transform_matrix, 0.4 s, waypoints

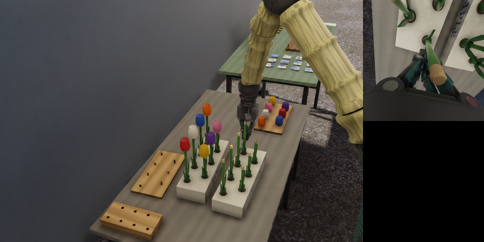R 350 -734 139, 0 0 -100, 90 -44 0, 3. Base. Camera 619 574 1043, 1 -85 -53, -100 3 -5
matrix: 0.438 0.899 0.001 0.350 0.899 -0.438 0.004 -0.734 0.004 -0.001 -1.000 0.139; gripper: 0.003
base: 0.000 0.000 0.000

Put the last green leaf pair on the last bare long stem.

matrix: 0.438 0.899 0.002 0.350 0.899 -0.438 0.004 -0.734 0.004 0.000 -1.000 0.139; gripper: 0.016
